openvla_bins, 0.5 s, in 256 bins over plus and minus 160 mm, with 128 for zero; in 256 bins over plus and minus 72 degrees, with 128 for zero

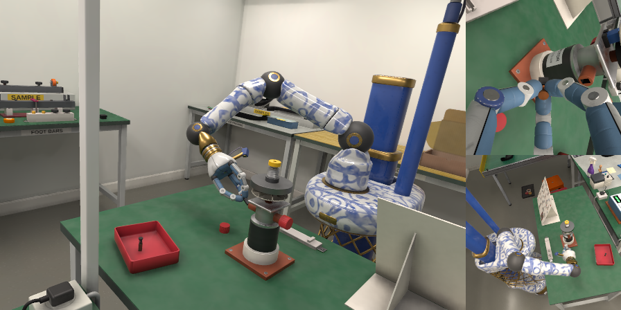R 26 117 917, 54 73 -41, -38 -21 -90, 3, tips 0 -10 146, 9 5 146, -7 4 146. Base. Camera 1225, 12 -96 -27

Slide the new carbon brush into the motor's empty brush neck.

112 125 110 95 115 122 1 128 128 128 128 128 128 128 128 128 128 128 128
